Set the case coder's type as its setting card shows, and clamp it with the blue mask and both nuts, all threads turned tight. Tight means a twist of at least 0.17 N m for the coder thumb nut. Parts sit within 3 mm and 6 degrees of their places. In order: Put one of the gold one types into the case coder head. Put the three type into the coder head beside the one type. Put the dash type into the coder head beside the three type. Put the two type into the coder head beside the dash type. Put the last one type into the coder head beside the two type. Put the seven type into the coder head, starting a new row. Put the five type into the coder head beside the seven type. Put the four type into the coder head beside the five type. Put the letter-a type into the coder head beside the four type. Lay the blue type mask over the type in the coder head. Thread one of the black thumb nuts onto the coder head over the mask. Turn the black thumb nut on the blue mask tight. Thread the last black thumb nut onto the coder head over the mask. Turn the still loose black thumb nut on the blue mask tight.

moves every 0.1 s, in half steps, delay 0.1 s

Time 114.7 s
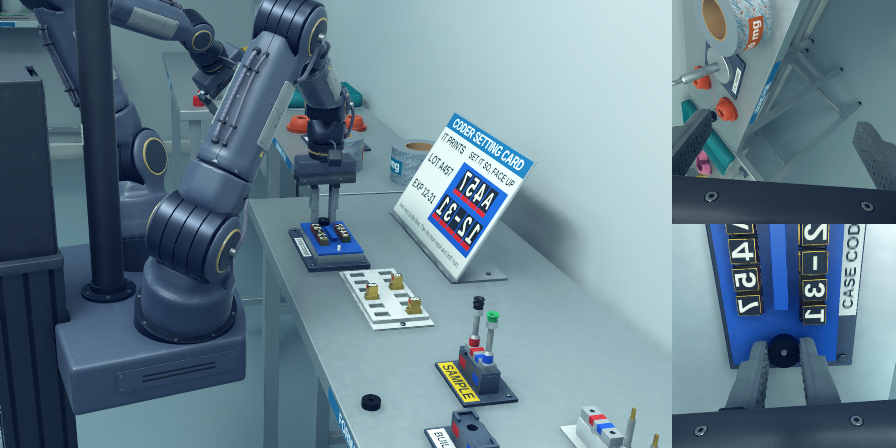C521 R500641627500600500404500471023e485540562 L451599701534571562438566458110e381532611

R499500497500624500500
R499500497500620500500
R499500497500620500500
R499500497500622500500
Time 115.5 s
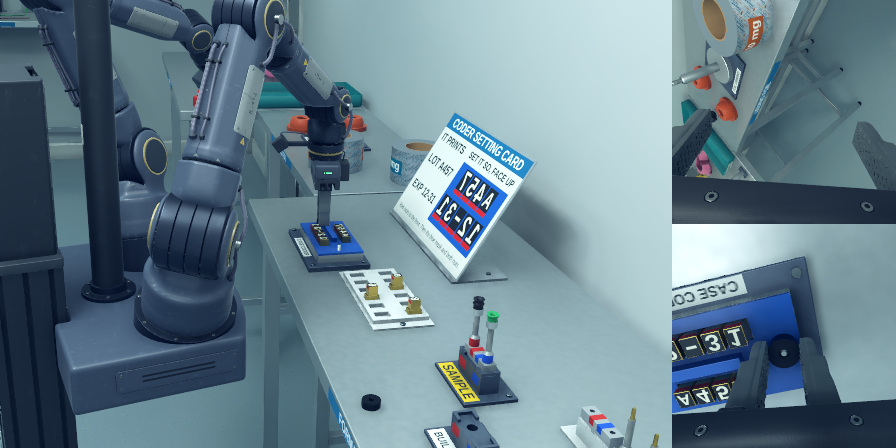C521 R500641627500600500501500600023e469538569 L451599701534571562438566458110e381532611

R499500497500620500500
R498500499500614500500
R498500499500604500500
R498498499500600500500
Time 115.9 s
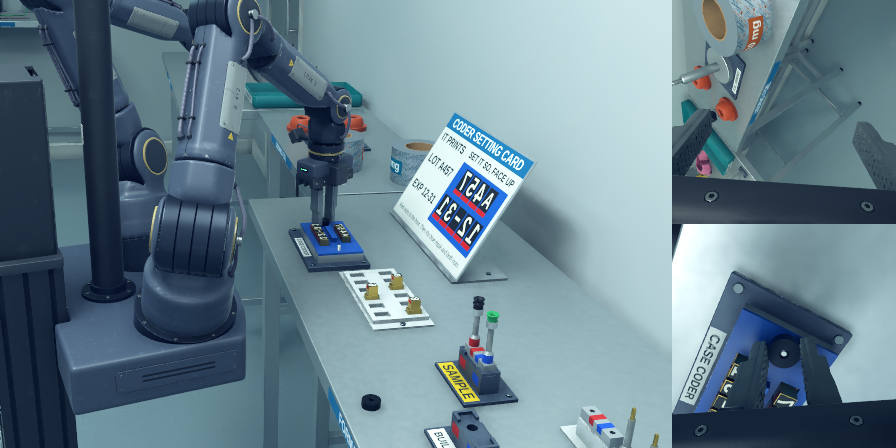C521 R500641627500600500574500567024e459540574 L451599701534571562438566458110e381532611

R499498497500598500500
R499500497500600500500
R499500497501590498500
R499500497501556498500
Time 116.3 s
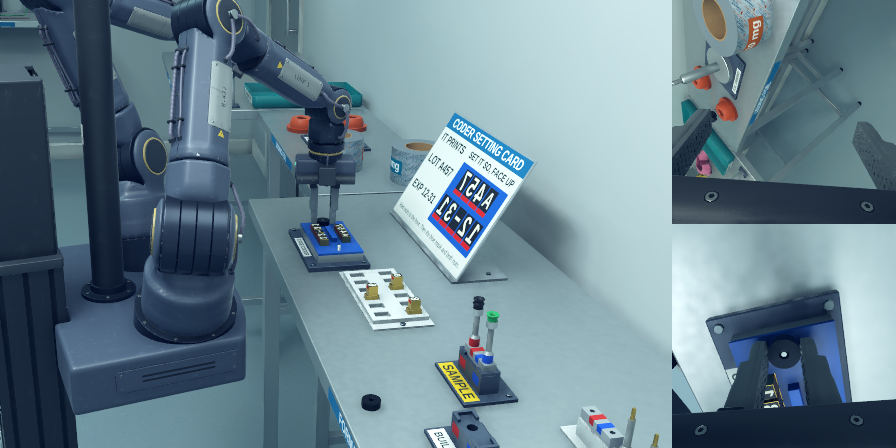C521 R500641627500600500600500503025e452542579 L451599701534571562438566458110e381532611

R499500497500524500500
hold
hold
R499500497500500500510
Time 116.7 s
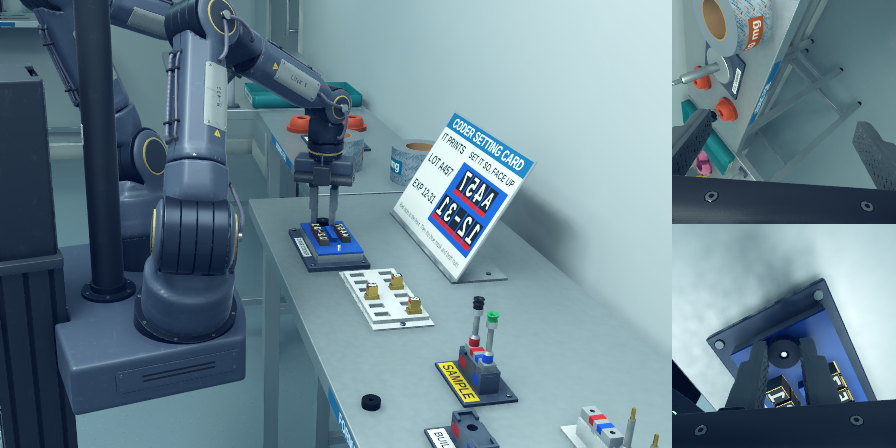C521 R500641627500600500599500486024e449543581 L451599701534571562438566458110e381532611

R499500497500500500509
hold
hold
R499496497500498500500
R499486497500490500500
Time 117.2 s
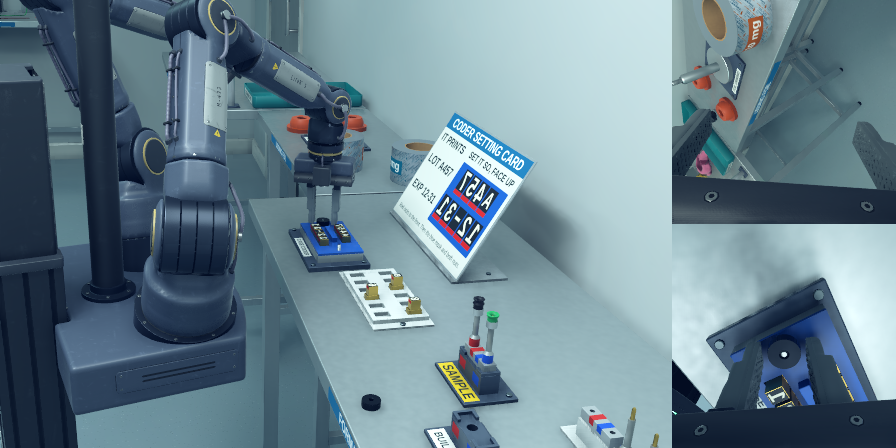C521 R500641627500600500599500486033e449544581 L451599701534571562438566458110e381532611

R499478497500474500500
R498484499500438500500
R499494497500400500500
R499498497500382500500e538484475
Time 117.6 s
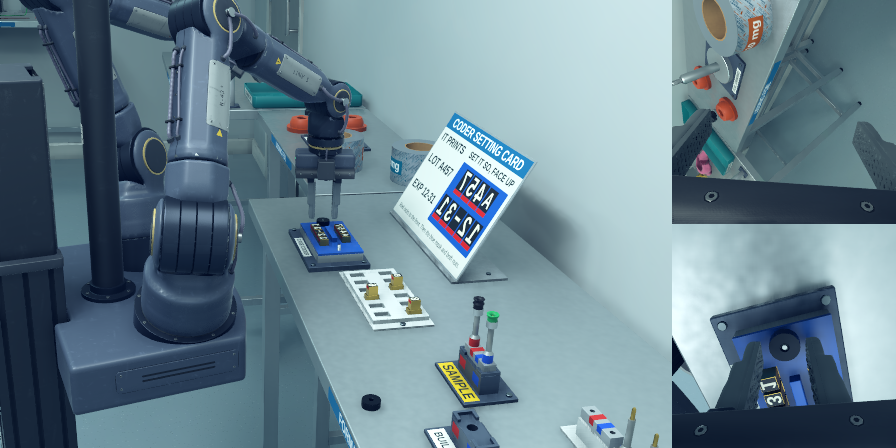C521 R499638627500600500598500518033e451541578 L451599701534571562438566458110e381532611

R499498497500380500500
R499498497500378500500
R499500497500380500500
R501498498500376500500
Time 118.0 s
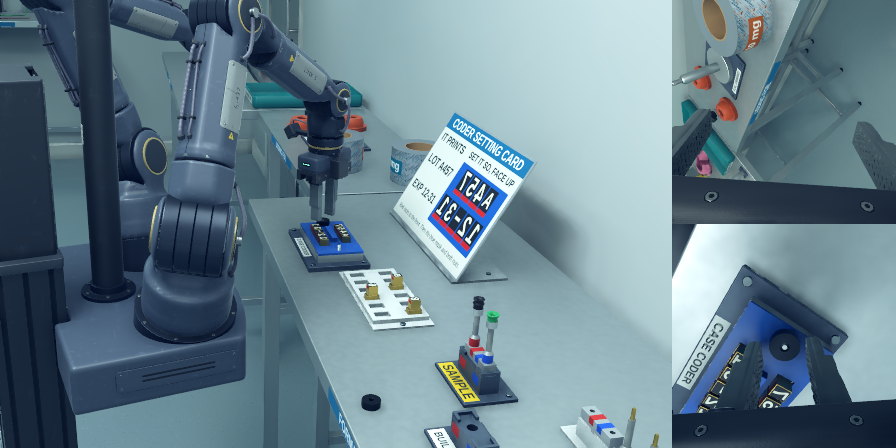C521 R500638626500600500550500587033e460538573 L451599701534571562438566458110e381532611

R498498499500378500500
R498498499500380500500
R499500497500378500500
R499500497500376500500
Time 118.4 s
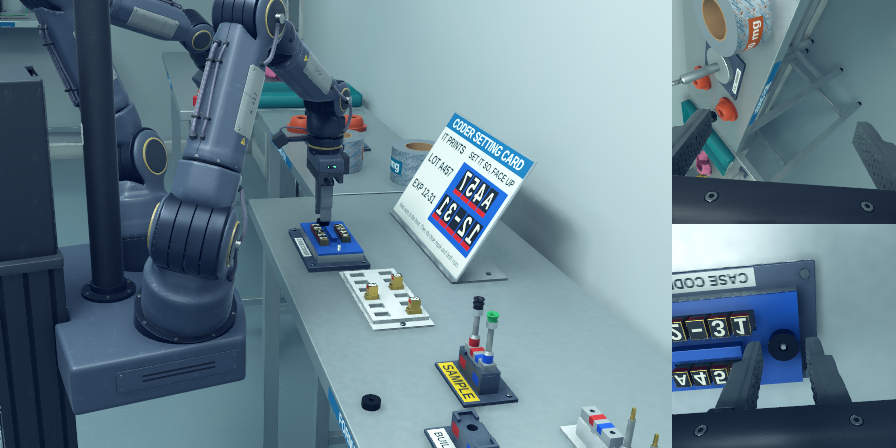C521 R500638627501600500465500594033e469537568 L451599701534571562438566458110e381532611

R499498497500376500500e535502483
R499498497500380500500
R498498499500378500500
R499500497500380500500
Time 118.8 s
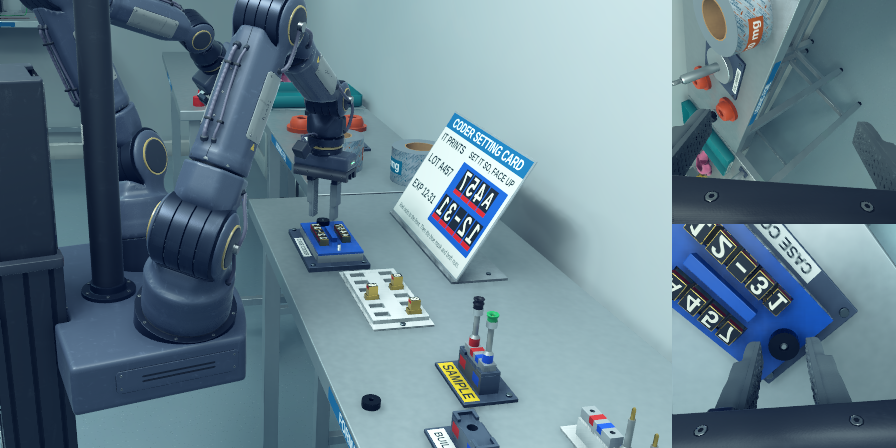C521 R500638627500600501409500542033e477538564 L451599701534571562438566458110e381532611

R499498497500378500500
R499498497500378500500
R498498499500376500500
R498500499498380499500
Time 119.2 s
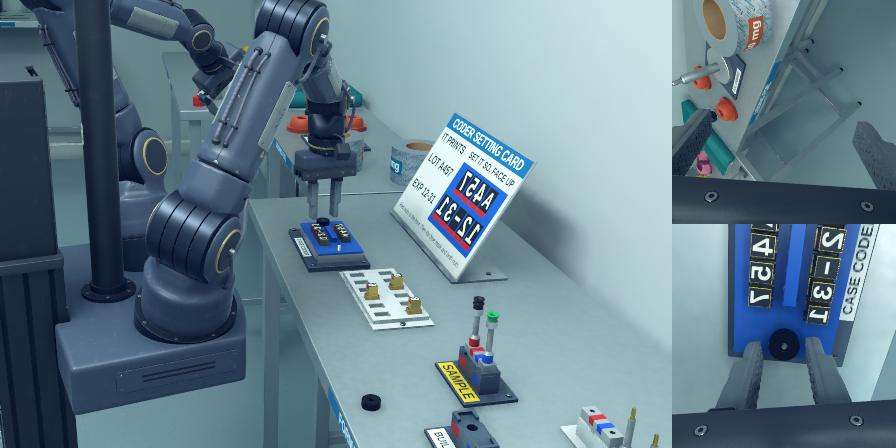C521 R500638627500600500415500448033e486539560 L451599701534571562438566458110e381532611

R498500499501378498500
R499500497500378500500
R499498497500376500500e528512490
R498498499500378500500
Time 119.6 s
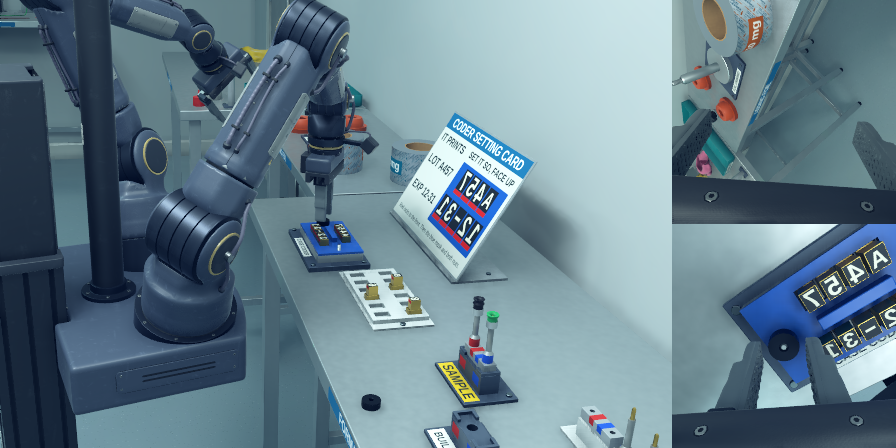C521 R500638626500600500486500401033e493542558 L451599701534571562438566458110e381532611

R498500499500376500500
R498500496500376500500
R499500497500378500500
R499500497500378500500
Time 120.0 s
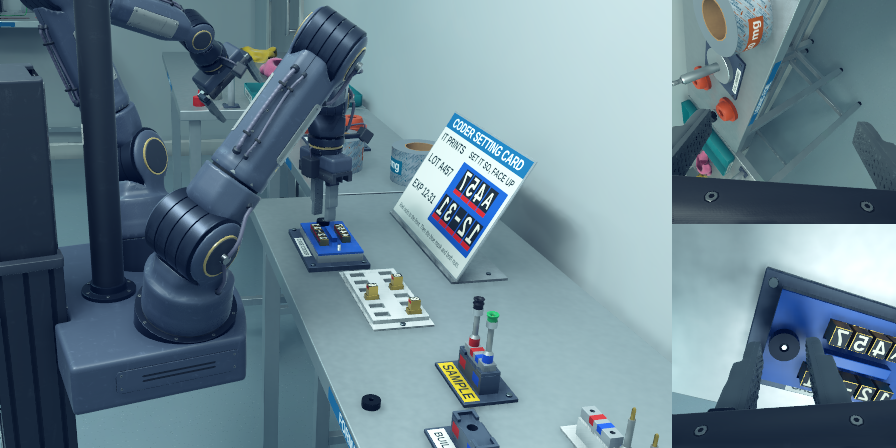C521 R500638627500600500568500427033e499545556 L451599701534571562438566458110e381532611

R498504499500386500500
R498510499500416500500
R499514497500456500500
R499510497502482501500
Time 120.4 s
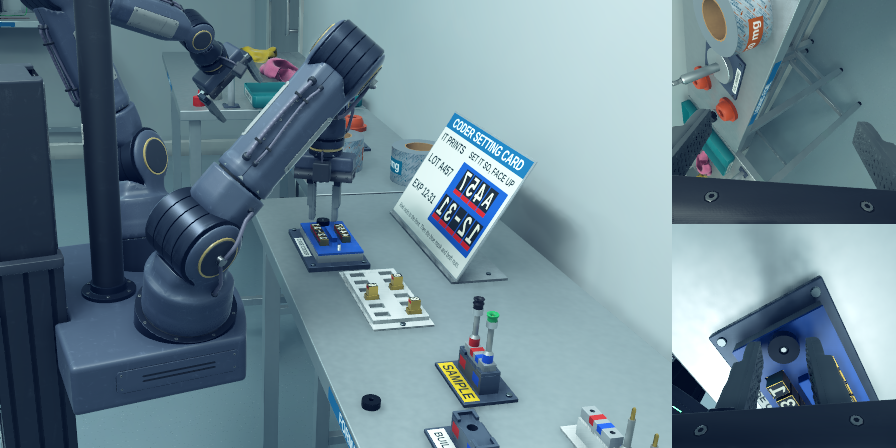C521 R500640627500600500599500487033e506550555 L451599701534571562438566458110e381532611

R498504499502494501481
hold
R498500499
hold
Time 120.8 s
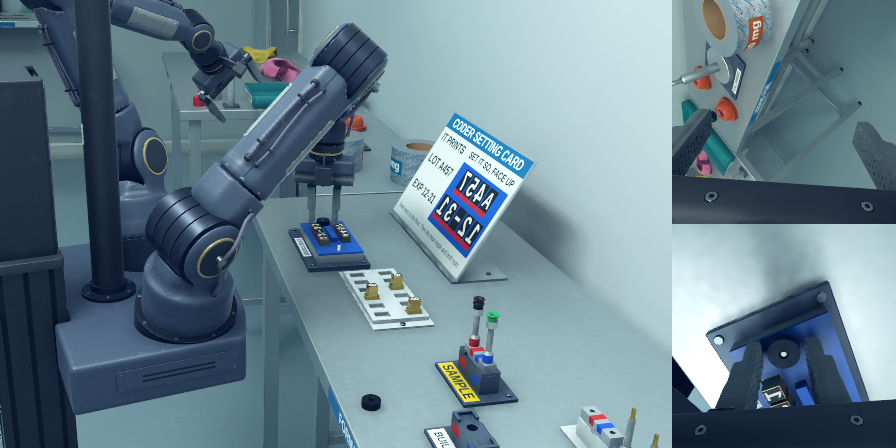C521 R500641627500600500600500492033e507551555 L451599701534571562438566458110e381532611

hold
hold
R499498497501510498500
R499498497501550498500
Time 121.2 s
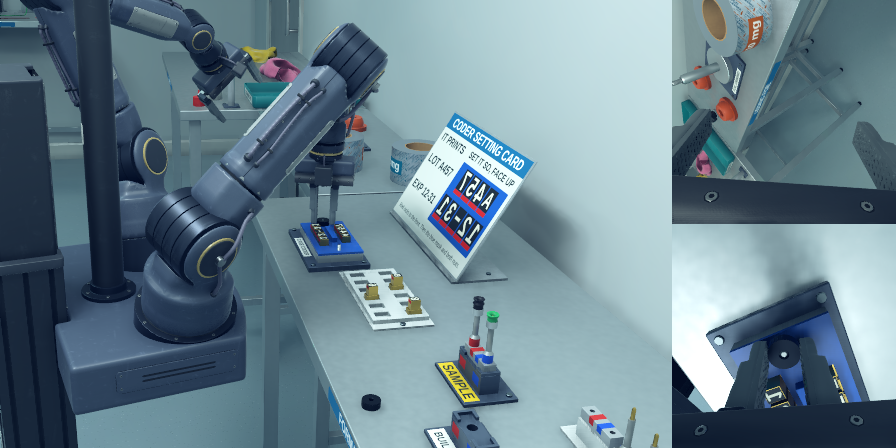C521 R500641627500600500600500492024e507551555 L451599701534571562438566458110e381532611

R499498497500594500500
R498498499500616500500
R498498499500624500500
R499498497500624500500
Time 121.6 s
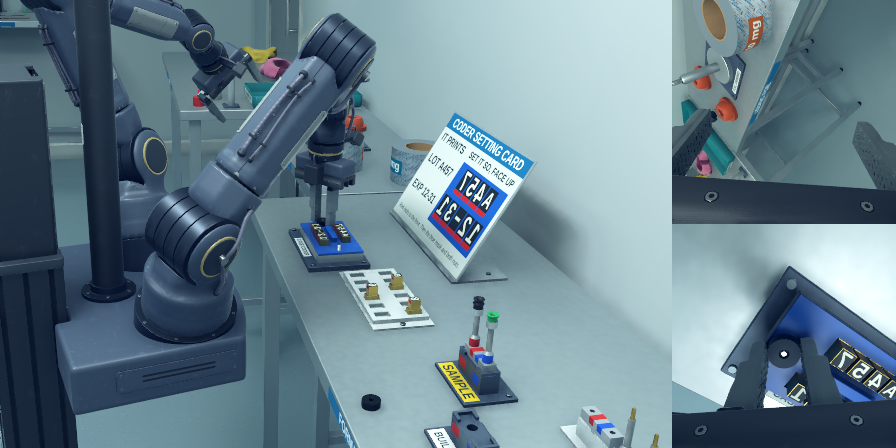C521 R500641627500600500574500433024e503548556 L451599701534571562438566458110e381532611

R499498497500624500500
R499498497500624500500e460480514
R499498497500624500500
R499498497500626500500
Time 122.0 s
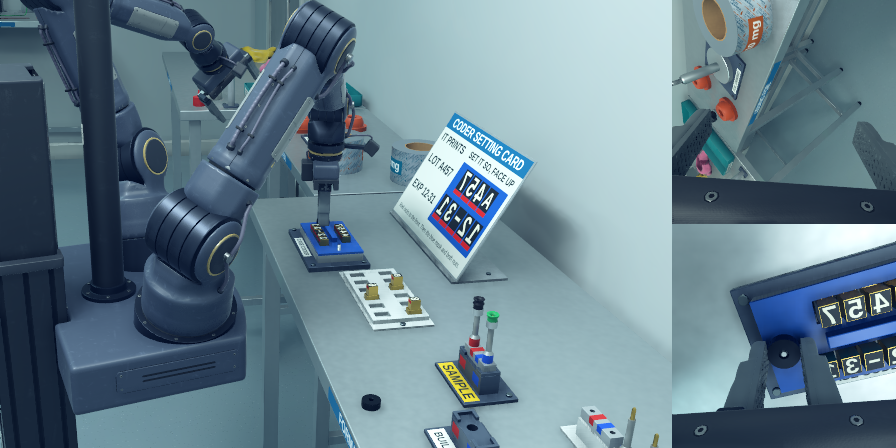C521 R500641627500600500495500400025e496544558 L451599701533571562438566458110e381532611

R498498499500624500500
R498498499500622500500
R498498499500622500500
R499498497500624500500
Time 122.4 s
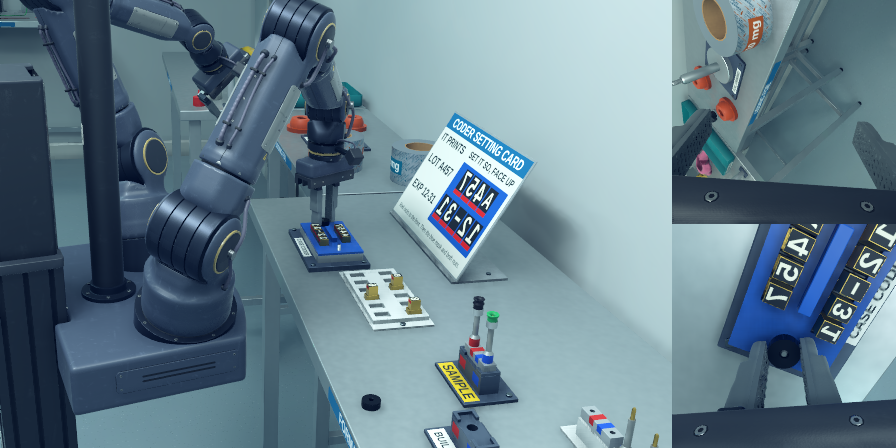C521 R500641627500600500419500441024e488541561 L451599701534571562438566458110e381532611

R499500497500624500500
R498500499500624500500
R498500499500626500500e456492519
R499498497500624500500
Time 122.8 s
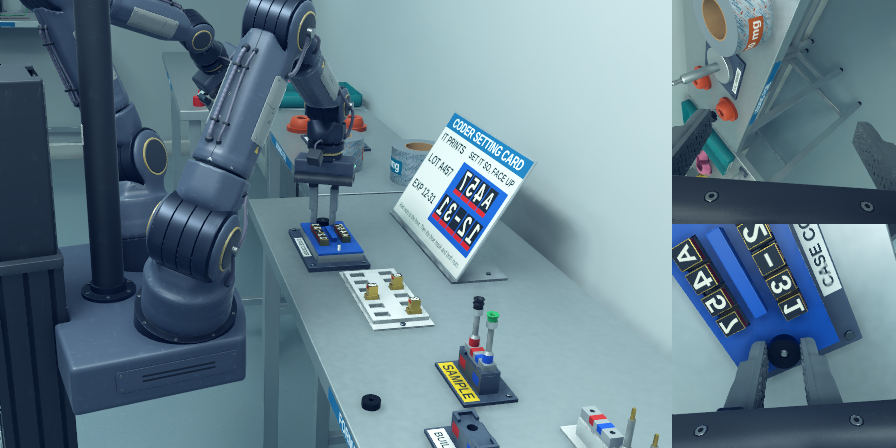C521 R500641627500600500403500525024e481539564 L451599701534571562438566458110e381532611

R499498497500622500500
R499498497500624500500
R499498497501624498500
R499500497501626498500
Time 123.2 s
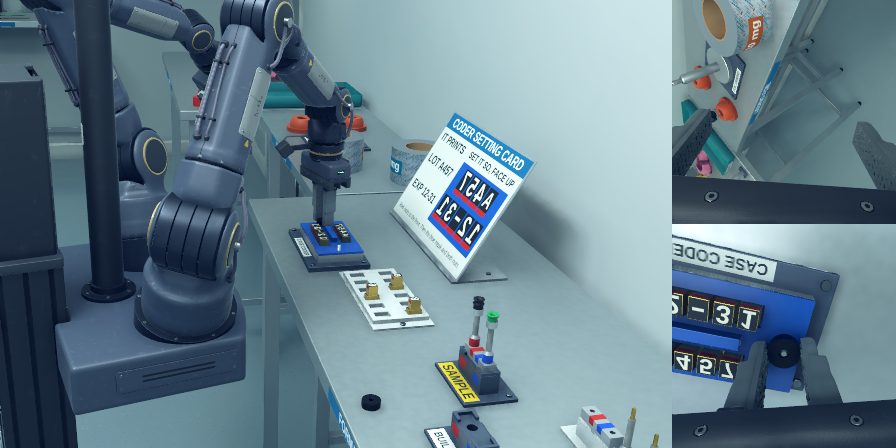C521 R500641627500600500457500590025e472538568 L451599701533571562438566458110e381532611

R499500497500624500500
R499500497500624500500e452508526
R499498497500622500500
R498498499500610500500
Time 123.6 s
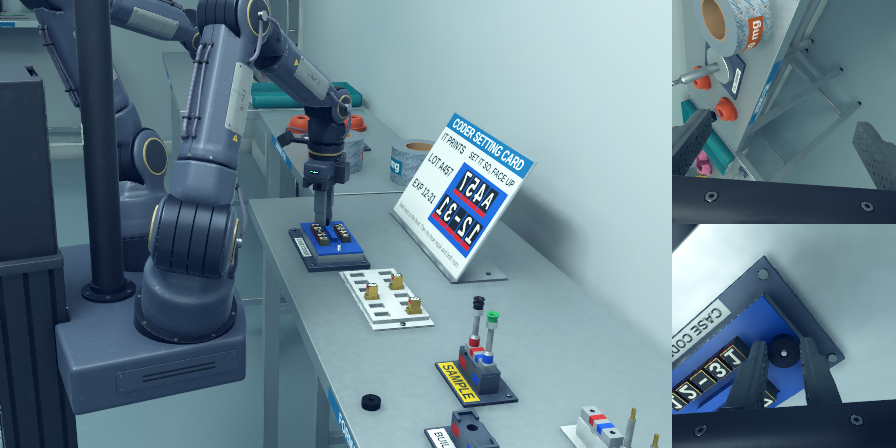C521 R500641627500600500543500590024e463539573 L451599701533571562438566458110e381532611

R499498497502604501500
R499500497500600500500
R499500497500598500500
R498500499500598500500
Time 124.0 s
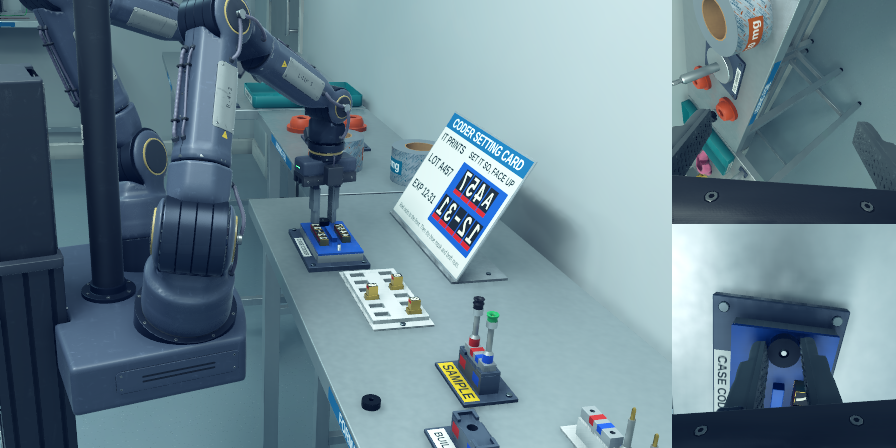C521 R500641626500600500593500537025e455541577 L451599701534571562438566458110e381533610

R499500497501590498500
R499500497501558498500
hold
hold
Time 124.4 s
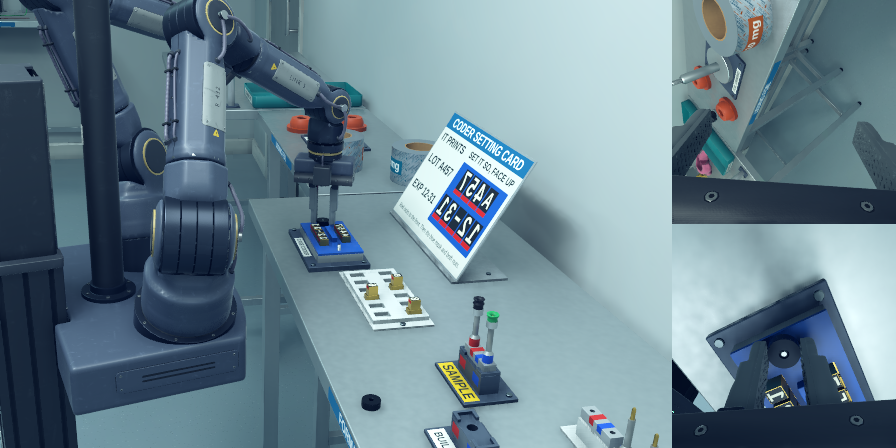C521 R500641627500600500599500488024e449544581 L451599701534571562438566458110e381533610

hold
R499500497500500500510
R499500497500500500506
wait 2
R498490499e494500501
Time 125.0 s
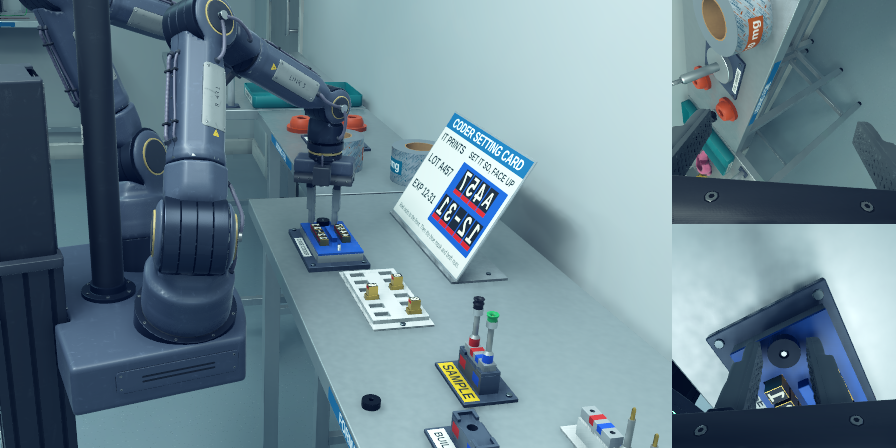C521 R500641627500600500599500486033e449544581 L451599701534571562438566458110e381533611

R498474499e492496495
R504460486500488500516e500484478
R515452462500466500500e514470457
R530458433500436500500
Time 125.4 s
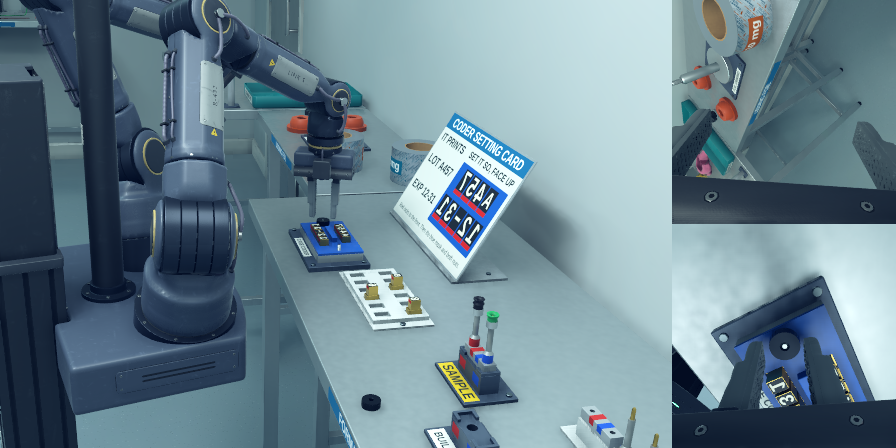C521 R500637626501600500599499489030e448542579 L451599701534571562438566458110e381533611

R541468409500410500500
R548478398500400500500
R558482390500398500500
R561486392498404499500
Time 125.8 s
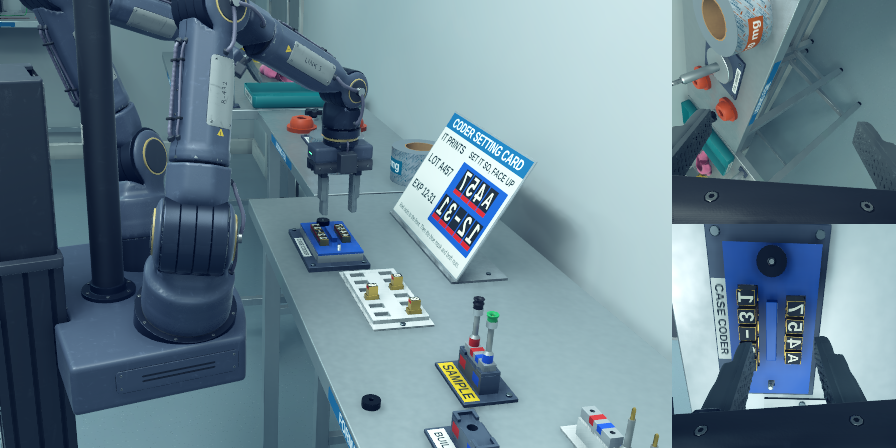C521 R506630612500600501593499536046e457533563 L451599701534571562438566458110e381532611

R562490395498410499500
R565490394498414499500
R564492396500422500500
R564494396500426500500
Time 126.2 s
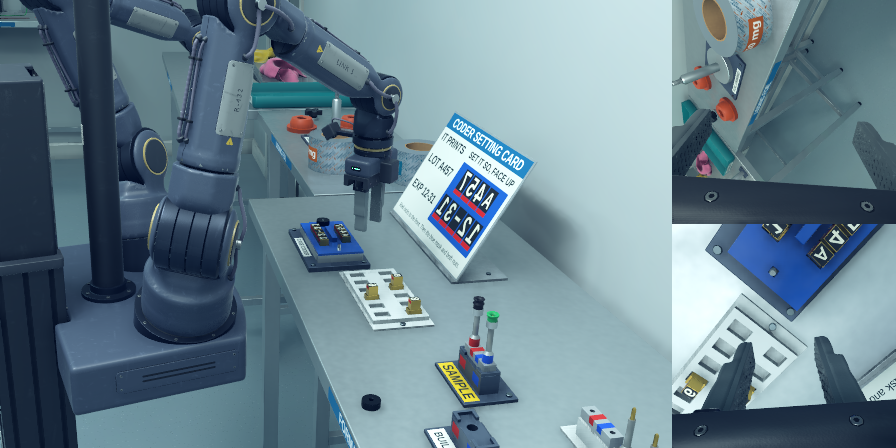C521 R522627587500600501543499590046e469530544 L451599701534571562438566458110e381532611

R561496392498430499500
R556498393498436499500
R551498390498440499500
R545500384498444499500
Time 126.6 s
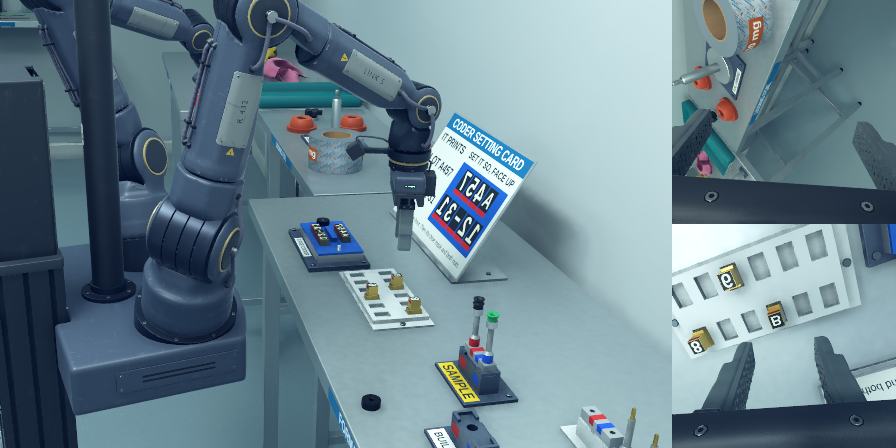C521 R535627566500600501494499600046e475530531 L451599701534571562438566458110e381532611

R534502383500450500500
R520504379500454500500
R504506381498460499500
R489508378498464499500
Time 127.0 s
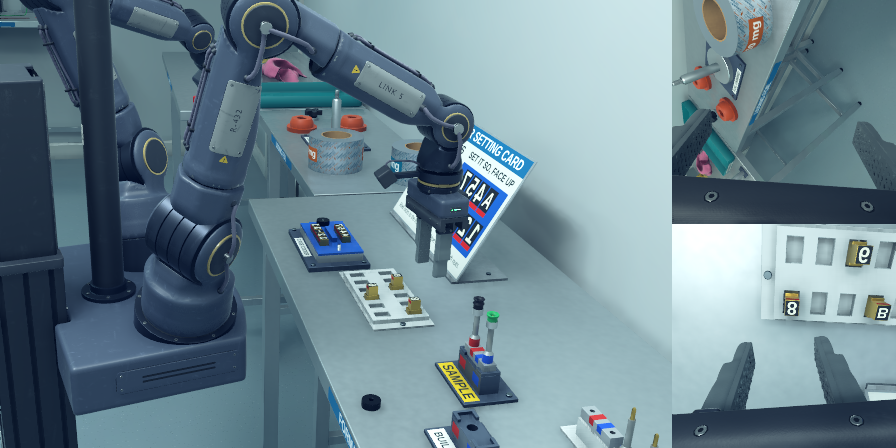C521 R543627541500600501458499591046e477531520 L452599701534571562438566458110e381532611

R478510380498470499500
R467510383500476500500
R454512388500482500500
R446514390498486499500
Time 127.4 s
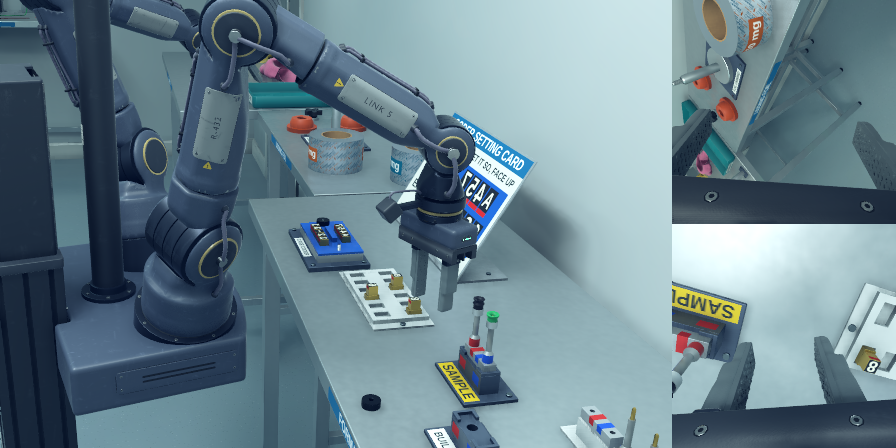C521 R539629516500600501439499579046e471532510 L451599701534571562438566458110e381532611

R438514397498490499500
R433516398
R434518404500496500500e450510463
R445524423
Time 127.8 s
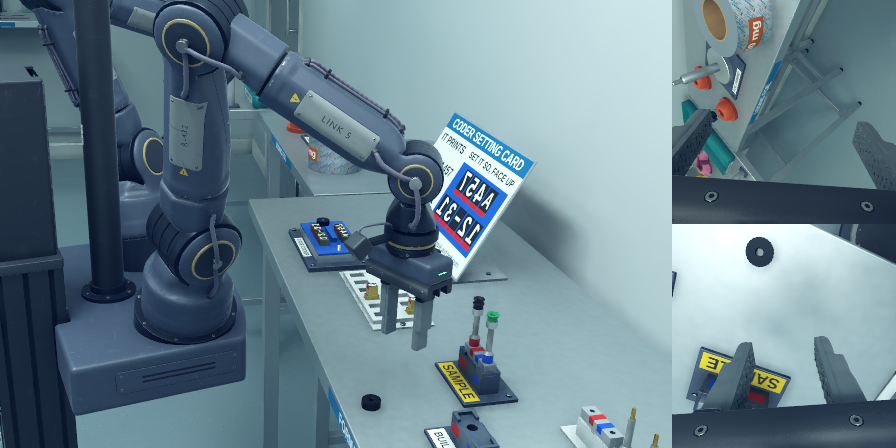C521 R527633493501600501433500575046e460533501 L451599701534571562438566458110e381532611

R464532450499498502500
R480528475
R492514490
hold
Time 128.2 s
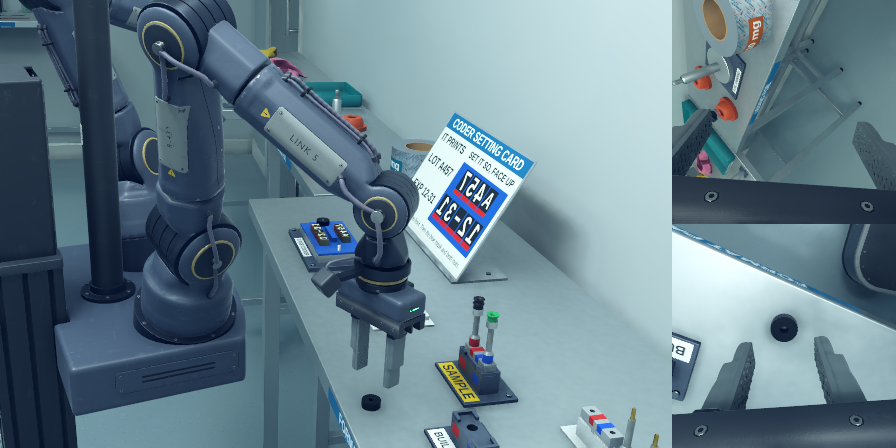C521 R519639481500600501432499573046e459533499 L451599701534571562438567458110e381532611

hold
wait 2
R499500502
R499500504
hold
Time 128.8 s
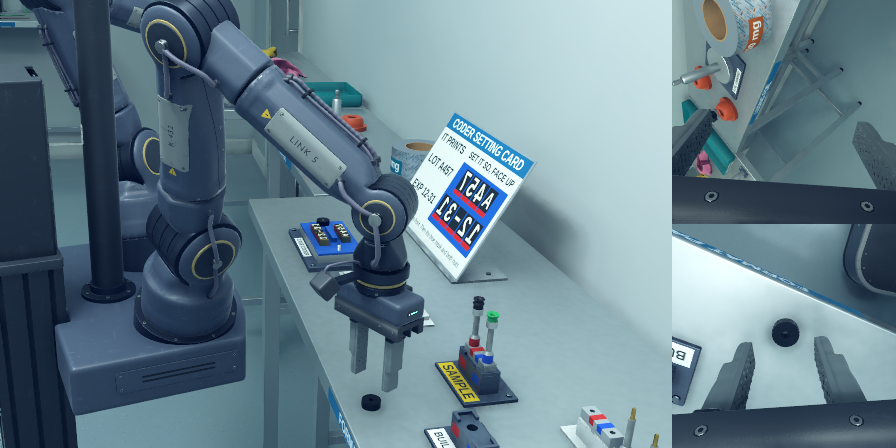C521 R518639481500600500432500574046e459533499 L451599701534571562438567458110e381532611

hold
hold
R499518502
R499536502
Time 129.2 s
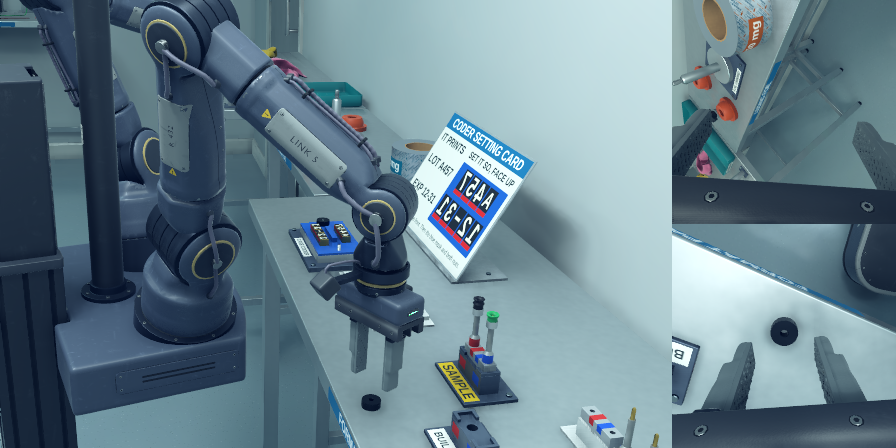C521 R519639481500600500432500574046e459533499 L451599701534571562438567458110e381532611

R499542502
R498540499
R498526499498500499500
hold
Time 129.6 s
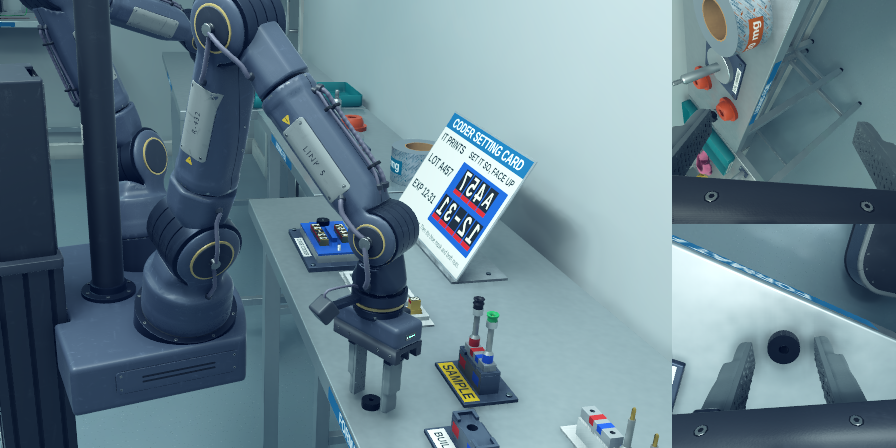C521 R518648481500600500432500574046e472532509 L451599701534571562438567458110e381532611

hold
hold
R500498500500500500468
hold
hold
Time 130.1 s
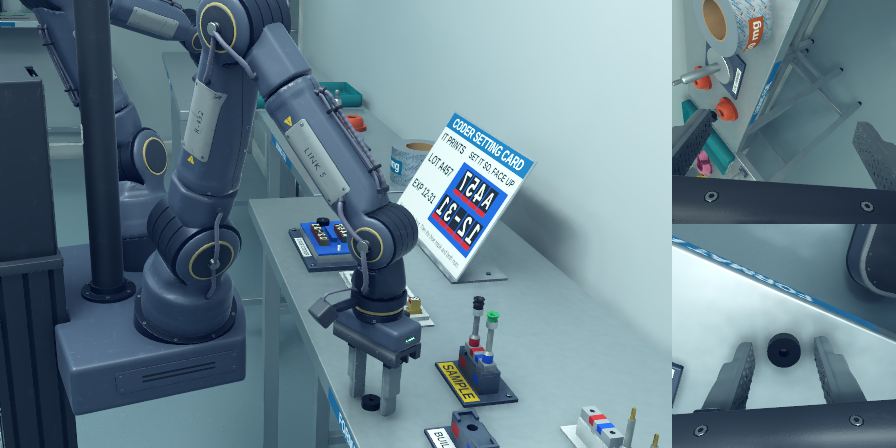C521 R519648482500600500432500573046e473532510 L451599701534571562438567458110e381532611

hold
hold
hold
R497496501
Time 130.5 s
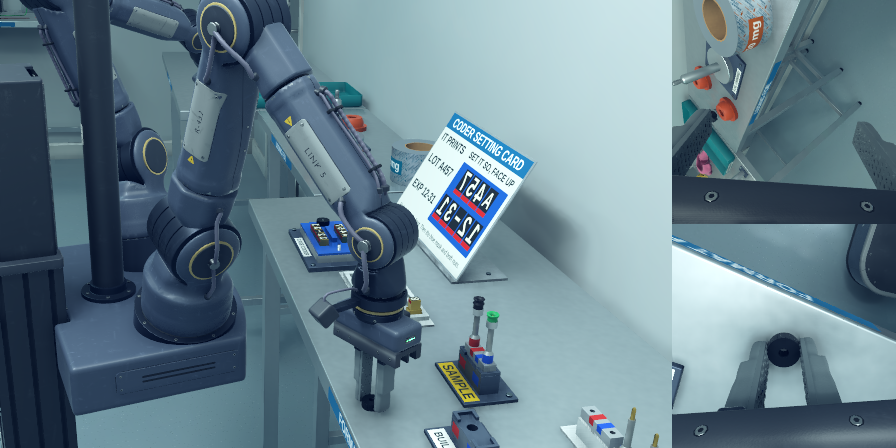C521 R519648482500600500432500573024e473532510 L451599701534571562438567458110e381532611

R497482501
R499466502
R499446504500498500500
R501434510500490500500
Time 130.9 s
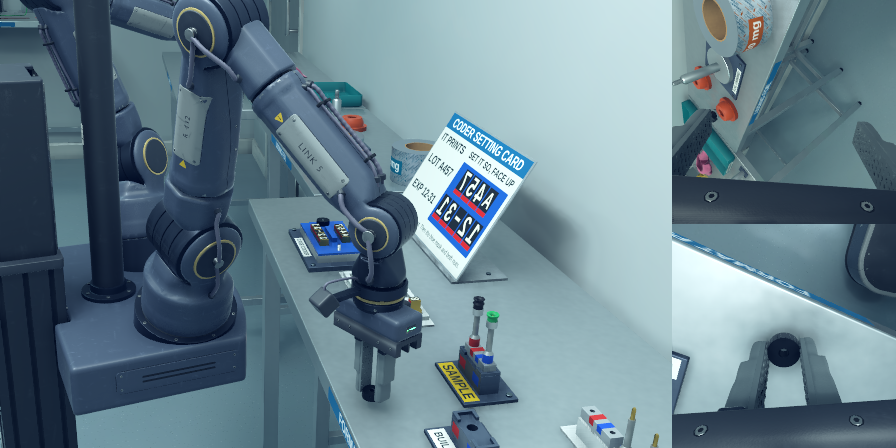C521 R518644482500600500432500573024e467532505 L451599701533571562438566458110e381532611

R509436537500466500500
R519448573500438500500
R531462602500418500500
R536472610500410500500
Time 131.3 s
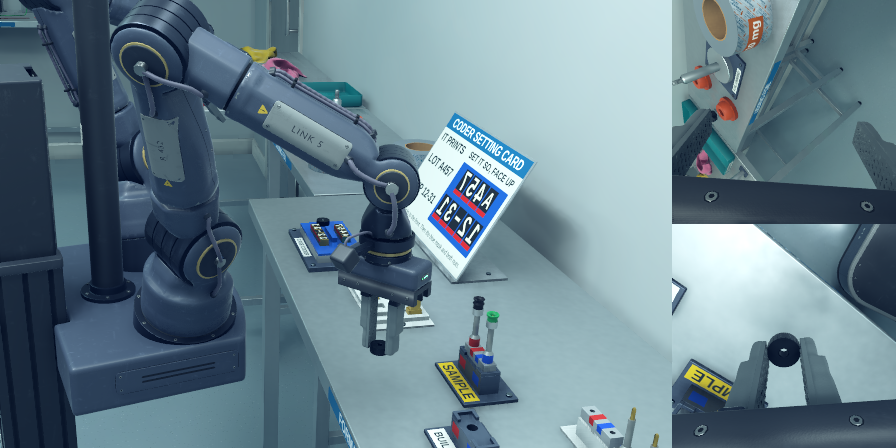C521 R521631492501600500413501549024e452536492 L451599701534571562438567458110e381532611

R540478617502404501500
R541484616502404501500
R543486617500402500500
R542488618501402498500
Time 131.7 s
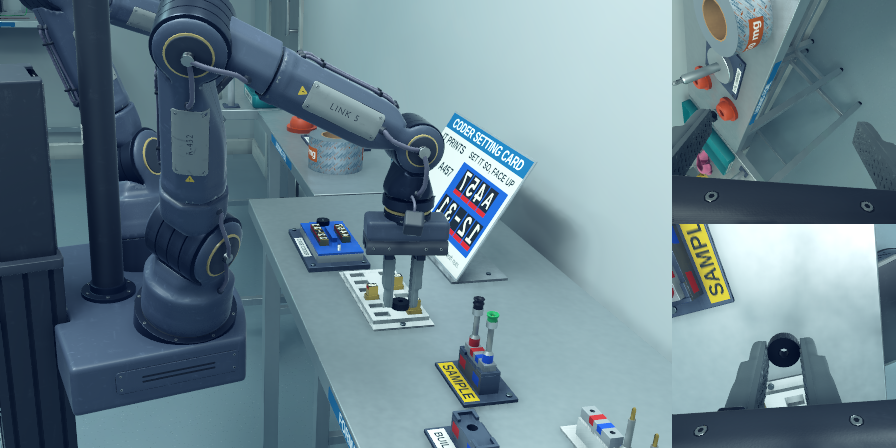C521 R530627516500600500402500482024e460534497 L451599701534571562438567458110e381532611

R533492617501402498500
R525494619500400500500
R512496623500396500500
R501500623502394501500
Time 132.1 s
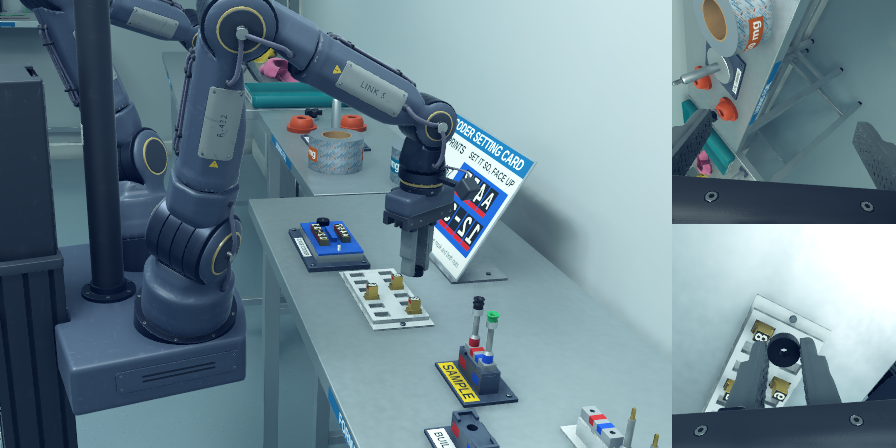C521 R535626538500600499431499427024e471531513 L451599701534571562438567458110e381532610

R483502620503394499500e520498554
R468504618503396499500
R451506611501398498500
R438510605500402500500
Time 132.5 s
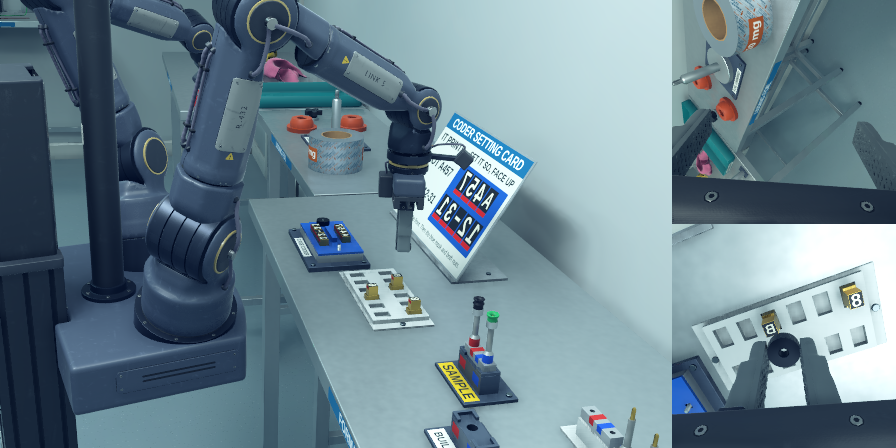C521 R533626563500600500499500400024e475530525 L451599701534571562438566458110e381532611

R428514599502408501500
R423516591502414501500
R426518580502424501500
R431520569500432500500e523508520
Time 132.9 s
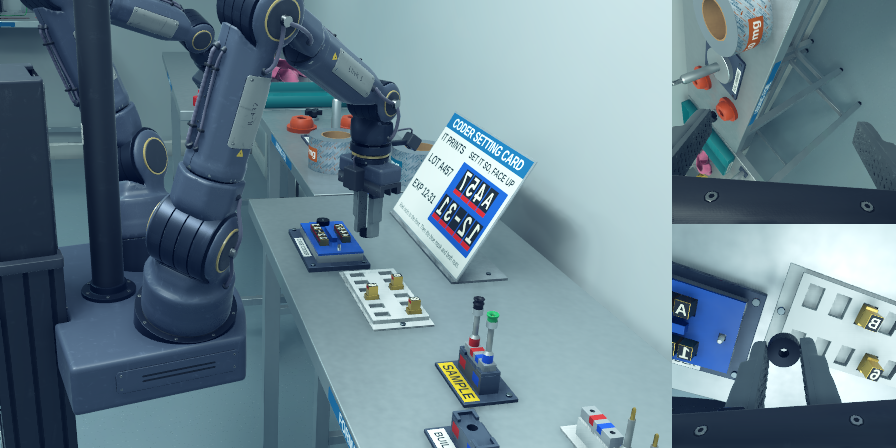C521 R517630586500600500568500427024e477530532 L451599701533571562438566458110e381532611

R449530548500452500500e536512511
R472538525502474501500e534512513
R486530510502490501500e520508513
hold
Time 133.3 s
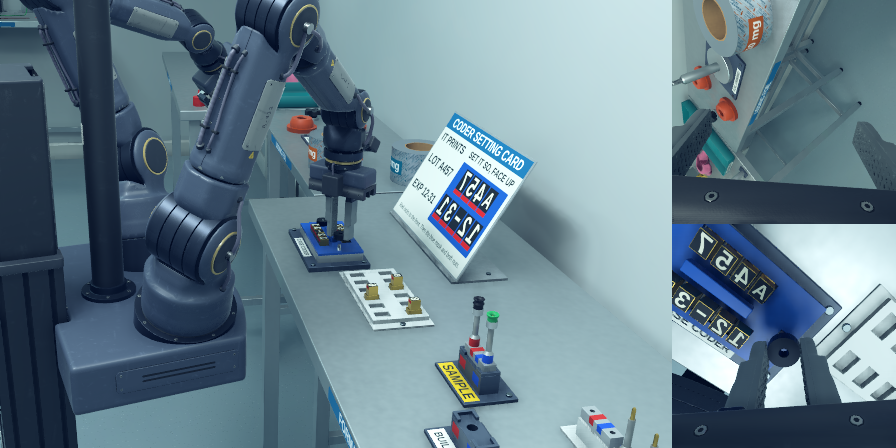C521 R507637595500600500587500450024e482532536 L451599701534571562438566458110e381532611

hold
R499498497500500500500
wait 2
R501502498
R502504497
